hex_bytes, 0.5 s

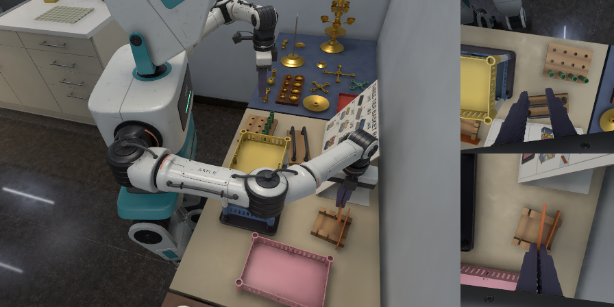R 301 810 534, 1 100 0, 95 -1 -30, 3. L 80 646 910, 0 100 1, 3 -1 100, 30. Base. Camera 969, -4 73 68, 100 5 0

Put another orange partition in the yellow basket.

85D64242180B80F40DFF5800800800800800800C3F800800800
